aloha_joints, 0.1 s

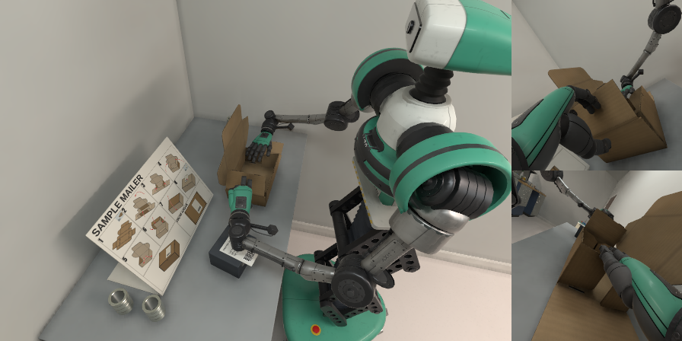R joints 8 33 11 52 98 -96 -106, 361 -354 14, 7 54 -84, 31 79 53, 27, tips 50 106 73, 26 143 97, 5 153 102, -18 145 97, -40 122 85. L joints 21 15 -36 74 114 -61 -95, 417 -74 116, 1 -76 -65, -2 65 -76, 55, tips 15 -13 125, 24 -83 125, 6 -82 125, -10 -40 66, -21 -39 60. Torso joints 410. Base. Camera 370 601 878, 2 -72 -69, -100 -4 2
[0.373, 0.265, -0.621, 1.285, 1.983, -1.057, -1.658, 0.57, 0.015, -0.013, 0.125, 0.024, -0.083, 0.125, 0.006, -0.082, 0.125, -0.010, -0.040, 0.066, -0.021, -0.039, 0.060, 0.144, 0.576, 0.193, 0.908, 1.711, -1.674, -1.852, 0.28, 0.050, 0.106, 0.073, 0.026, 0.143, 0.097, 0.005, 0.153, 0.102, -0.018, 0.145, 0.097, -0.040, 0.122, 0.085, 0.410, 0.000, 0.000, 0.000]

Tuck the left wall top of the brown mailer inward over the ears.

[0.398, 0.218, -0.634, 1.228, 1.983, -1.076, -1.678, 0.69, 0.015, -0.009, 0.124, 0.024, -0.093, 0.124, 0.006, -0.085, 0.125, -0.010, -0.040, 0.065, -0.021, -0.039, 0.060, 0.164, 0.573, 0.176, 0.870, 1.697, -1.675, -1.851, 0.30, 0.052, 0.105, 0.075, 0.027, 0.143, 0.097, 0.004, 0.153, 0.102, -0.017, 0.145, 0.097, -0.041, 0.120, 0.088, 0.410, 0.000, 0.000, 0.000]
